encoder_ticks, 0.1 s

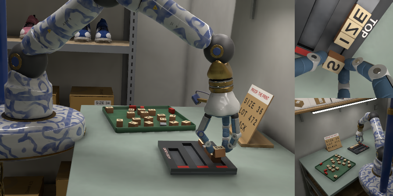R joints 33 46 8 76 -1 51 -28, 593 -264 65, 15 1 -99, 99 1 15, 19, tips 0 -36 145, 7 4 147, -7 4 146. Torso joints 536. Base. Camera 259 -1115 372, 14 97 -21, 99 -14 5
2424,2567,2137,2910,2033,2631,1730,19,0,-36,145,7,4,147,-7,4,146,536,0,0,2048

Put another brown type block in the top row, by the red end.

2440,2579,2148,2920,2051,2606,1723,4,0,-29,144,5,-1,145,-4,-1,144,536,0,0,2048
